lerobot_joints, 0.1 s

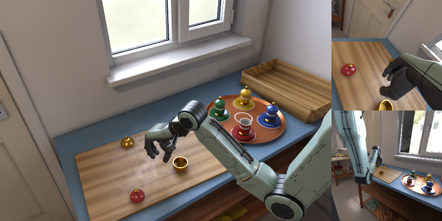R joints -25 4 122 -2 -89 3, 520 214 871, 0 -1 -100, 93 36 0, 29, tips 20 32 149, 31 80 150, 8 80 150, -14 48 80. Torso joints 616. Base. Camera -27 502 1543, 69 -41 -60, -54 -84 -4
{"j1.pos": -24.7, "j2.pos": 4.3, "j3.pos": 122.3, "j4.pos": -2.4, "j5.pos": -89.5, "j6.pos": 2.5, "grip.pos": 25, "thumb_x.pos": 19.6, "thumb_y.pos": 32.0, "thumb_z.pos": 148.8, "index_x.pos": 31.3, "index_y.pos": 80.3, "index_z.pos": 150.4, "middle_x.pos": 7.8, "middle_y.pos": 79.7, "middle_z.pos": 149.8, "ring_x.pos": -13.6, "ring_y.pos": 48.2, "ring_z.pos": 79.6, "t1.pos": 616.5, "forward.pos": 0.0, "left.pos": 0.0, "turn_left.pos": 0.0}

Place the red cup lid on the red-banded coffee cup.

{"j1.pos": -30.9, "j2.pos": 5.0, "j3.pos": 120.3, "j4.pos": -3.3, "j5.pos": -88.4, "j6.pos": 4.7, "grip.pos": 25, "thumb_x.pos": 19.6, "thumb_y.pos": 32.2, "thumb_z.pos": 148.8, "index_x.pos": 31.2, "index_y.pos": 80.4, "index_z.pos": 150.4, "middle_x.pos": 7.8, "middle_y.pos": 79.8, "middle_z.pos": 149.8, "ring_x.pos": -13.6, "ring_y.pos": 48.2, "ring_z.pos": 79.7, "t1.pos": 616.5, "forward.pos": 0.0, "left.pos": 0.0, "turn_left.pos": 0.0}
